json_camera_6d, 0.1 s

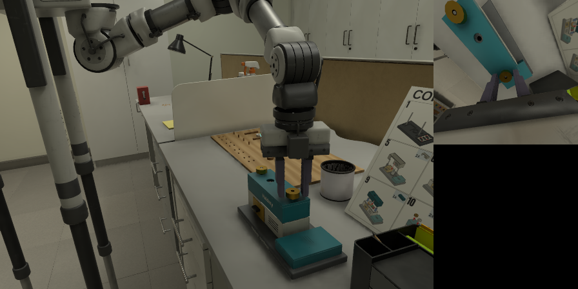R 139 82 554, 7 94 32, 100 -5 -7, 32. Base. Camera 382, -7 -94 -32
{"arm": {"position": [0.139, 0.082, 0.554], "rotation": [0.048, -0.326, 0.944, 0.997, -0.047, -0.067], "gripper": 0.032}, "base": [0.000, 0.000, 0.000]}

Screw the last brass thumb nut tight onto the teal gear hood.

{"arm": {"position": [0.140, 0.082, 0.554], "rotation": [0.049, -0.326, 0.944, 0.997, -0.047, -0.068], "gripper": 0.020}, "base": [0.000, 0.000, 0.000]}
